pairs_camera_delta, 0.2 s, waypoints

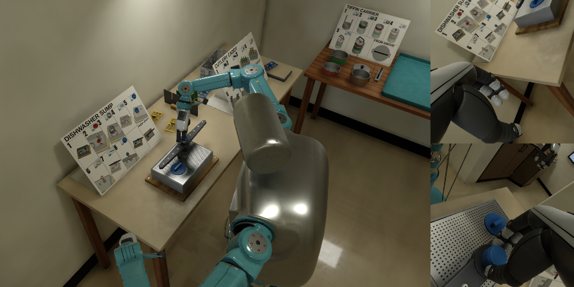R -139 -22 1546, -4 69 72, -24 70 -68, 26, tips 14 22 124, 24 63 125, 6 64 125. L -262 365 1133, -3 70 71, 41 66 -63, 42, tips 15 -19 125, 24 -76 125, 6 -75 125. Base. Camera 1241, 4 -70 -71

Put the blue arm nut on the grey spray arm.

R: position x=-1 y=+2 z=+1 rotation rx=-1.5 ry=+18.2 rz=+18.5 grip=-15 thumb thumb_x=+3 thumb_y=+17 thumb_z=-4 index index_x=-2 index_y=-8 index_z=-2 middle middle_x=+0 middle_y=-4 middle_z=-1 | L: position x=+0 y=+0 z=+0 grip=+1 thumb thumb_x=+0 thumb_y=+0 thumb_z=+0 index index_x=+0 index_y=-1 index_z=+0 middle middle_x=+0 middle_y=+0 middle_z=+0 | base forward=+0 left=+0 turn_left=+0.0
